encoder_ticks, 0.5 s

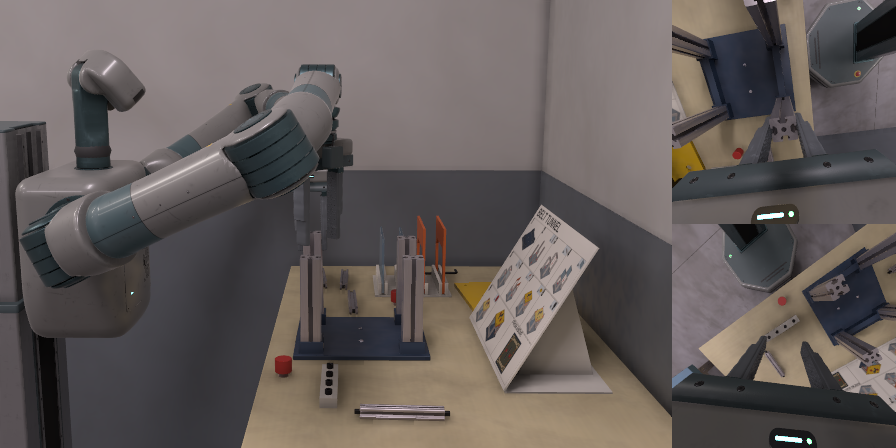R joints 116 30 -81 111 -61 101 -51, 474 -97 277, 0 0 -100, 68 73 0, 64. L joints 130 52 -112 129 114 -82 -19, 449 242 184, 3 -3 -100, -100 0 -3, 40. Torso joints 552. Base. Camera 519 -1511 580, -1 98 -20, 100 1 0
3362,2387,1123,3315,1351,3193,1466,64,3528,2636,778,3511,3350,1117,1828,40,552,0,0,2048

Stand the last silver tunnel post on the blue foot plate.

3362,2387,1122,3317,1350,3192,1467,64,3518,2611,760,3499,3349,1123,1830,30,554,0,0,2048
